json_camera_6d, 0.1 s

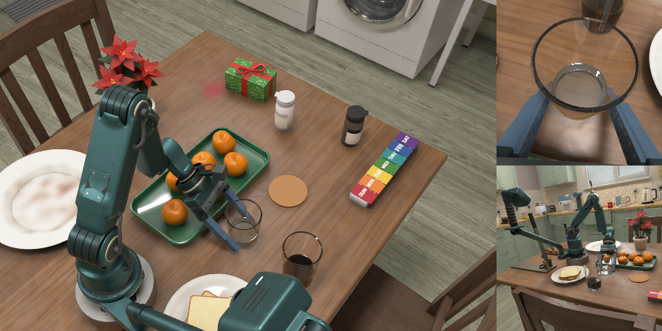R -13 139 1035, 61 71 34, -47 68 -56, 63. Camera 917, 0 -63 -78
{"arm": {"position": [-0.013, 0.139, 1.035], "rotation": [0.631, -0.183, -0.754, -0.474, 0.679, -0.561], "gripper": 0.063}}

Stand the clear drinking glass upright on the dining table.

{"arm": {"position": [-0.013, 0.127, 1.020], "rotation": [0.629, -0.185, -0.755, -0.474, 0.679, -0.561], "gripper": 0.053}}
